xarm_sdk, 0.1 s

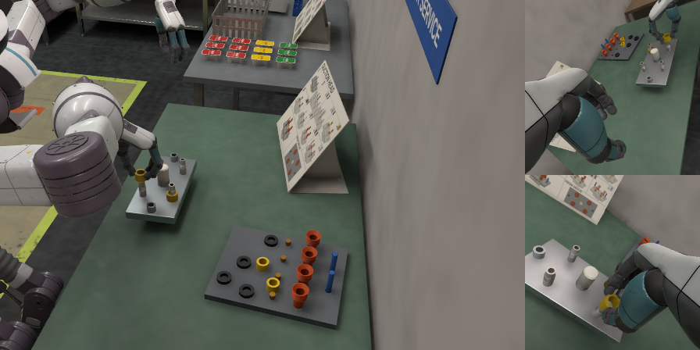R 479 130 154, 1 0 -100, 100 8 1, 21, tips 21 36 153, 33 76 155, 9 79 154. L 452 578 303, 0 0 -100, -71 71 0, 50, tips 21 -23 153, 30 -93 155, 6 -94 154. Base. Camera 888 -952 981, -6 81 -59, 99 12 6
right.set_servo_cartesian([479.4, 130.2, 154.1, 179.7, 0.2, 94.8])
right.set_gripper_position(150)
right.move_thumb(21.3, 36.0, 152.9)
right.move_index(33.4, 76.0, 154.6)
right.move_middle(8.7, 78.7, 154.1)
left.set_servo_cartesian([452.2, 578.3, 303.2, -180.0, 0.2, -135.1])
left.set_gripper_position(356)
left.move_thumb(21.3, -23.0, 153.2)
left.move_index(29.7, -92.8, 154.6)
left.move_middle(6.0, -93.6, 154.3)
base.move(0.0, 0.0, 0.0)

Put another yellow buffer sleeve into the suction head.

right.set_servo_cartesian([479.4, 130.2, 152.1, 179.7, 0.2, 94.9])
right.set_gripper_position(46)
right.move_thumb(22.6, 52.2, 148.8)
right.move_index(31.9, 67.7, 152.2)
right.move_middle(8.4, 70.4, 151.1)
left.set_servo_cartesian([452.4, 578.3, 303.0, -180.0, 0.2, -135.1])
left.set_gripper_position(352)
left.move_thumb(21.3, -23.1, 153.2)
left.move_index(29.7, -92.8, 154.7)
base.move(0.2, 0.2, 0.0)
